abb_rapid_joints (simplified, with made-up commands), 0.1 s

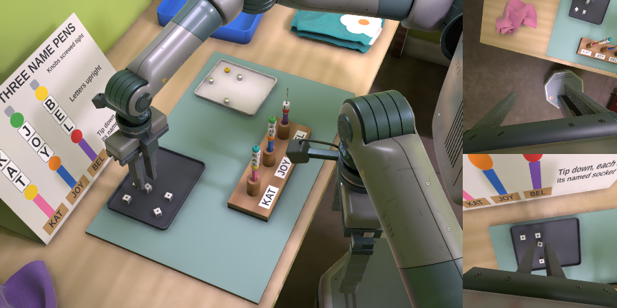R joints 97 7 -113 62 -73 74 -89, 728 -20 57, 0 0 -100, -63 -78 0, 24. L joints 132 62 -94 133 127 -101 73, 364 300 332, 0 0 -100, 0 -100 0, 128. Torso joints 625. Base. Camera 513 771 1098, 2 -64 -77, -100 -3 0
T_ROB_R: MoveAbsJ [97.0,6.5,-112.6,62.0,-73.2,74.3,-89.1], v10, fine, tool0;
T_ROB_R: g_MoveTo 23.7;
T_ROB_L: MoveAbsJ [131.9,62.5,-93.7,132.8,127.2,-100.8,73.4], v10, fine, tool0;
T_ROB_L: g_MoveTo 128.0;
Set_torso [624.5];
Set_base [0.0,0.0,0.0];

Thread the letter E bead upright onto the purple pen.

T_ROB_R: MoveAbsJ [96.3,6.4,-112.9,61.9,-73.5,73.8,-88.6], v30, fine, tool0;
Set_base [0.0,0.1,0.0];
